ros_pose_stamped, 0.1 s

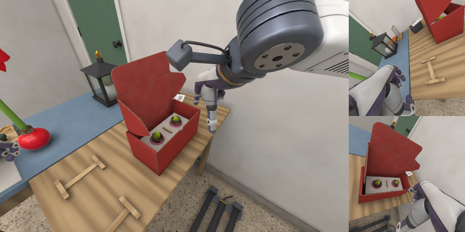R 405 -97 1078, 0 0 -100, 99 13 0, 70, tips 15 -12 123, 16 101 125, 6 44 75, -10 40 66, -21 39 60. L 344 440 959, 1 0 -100, -94 34 -1, 25, tips 16 -19 107, 17 -75 107, 6 -43 74, -10 -40 66, -21 -39 59. Base. Head -4 40. Camera 135 -6 1297, 76 -5 -64, -6 -100 0
right_pose: {position: {x: 0.4050, y: -0.0971, z: 1.0784}, orientation: {x: 0.659, y: 0.752, z: -0.002, w: 0.001}}
right_gripper: {position: 0.0699}
right_thumb: {thumb_x: 0.0152, thumb_y: -0.0124, thumb_z: 0.1229}
right_index: {index_x: 0.0158, index_y: 0.1013, index_z: 0.1251}
right_middle: {middle_x: 0.0063, middle_y: 0.0437, middle_z: 0.0746}
right_ring: {ring_x: -0.0096, ring_y: 0.0403, ring_z: 0.0663}
right_little: {little_x: -0.0215, little_y: 0.0386, little_z: 0.0603}
left_pose: {position: {x: 0.3443, y: 0.4405, z: 0.9588}, orientation: {x: -0.574, y: 0.819, z: -0.002, w: 0.002}}
left_gripper: {position: 0.0246}
left_thumb: {thumb_x: 0.0162, thumb_y: -0.0195, thumb_z: 0.1066}
left_index: {index_x: 0.0168, index_y: -0.0747, index_z: 0.1073}
left_middle: {middle_x: 0.0063, middle_y: -0.0434, middle_z: 0.0737}
left_ring: {ring_x: -0.0096, ring_y: -0.0404, ring_z: 0.0659}
left_little: {little_x: -0.0215, little_y: -0.0393, little_z: 0.0592}
base: {forward: 0.0000, left: 0.0000, turn_left: 0.000}
head: {pan: -0.062, tilt: 0.697}

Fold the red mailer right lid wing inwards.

right_pose: {position: {x: 0.4050, y: -0.0968, z: 1.0784}, orientation: {x: 0.659, y: 0.752, z: -0.002, w: 0.000}}
right_gripper: {position: 0.0703}
right_thumb: {thumb_x: 0.0151, thumb_y: -0.0126, thumb_z: 0.1233}
right_index: {index_x: 0.0157, index_y: 0.1064, index_z: 0.1234}
right_middle: {middle_x: 0.0061, middle_y: 0.0440, middle_z: 0.0744}
right_ring: {ring_x: -0.0097, ring_y: 0.0403, ring_z: 0.0667}
right_little: {little_x: -0.0210, little_y: 0.0384, little_z: 0.0604}
left_pose: {position: {x: 0.3441, y: 0.4409, z: 0.9586}, orientation: {x: -0.575, y: 0.818, z: -0.002, w: 0.003}}
left_thumb: {thumb_x: 0.0164, thumb_y: -0.0191, thumb_z: 0.1063}
left_middle: {middle_x: 0.0063, middle_y: -0.0434, middle_z: 0.0738}
left_ring: {ring_x: -0.0096, ring_y: -0.0404, ring_z: 0.0654}
left_little: {little_x: -0.0209, little_y: -0.0386, little_z: 0.0588}
base: {forward: 0.0386, left: -0.0331, turn_left: -0.097}
head: {pan: -0.061, tilt: 0.695}
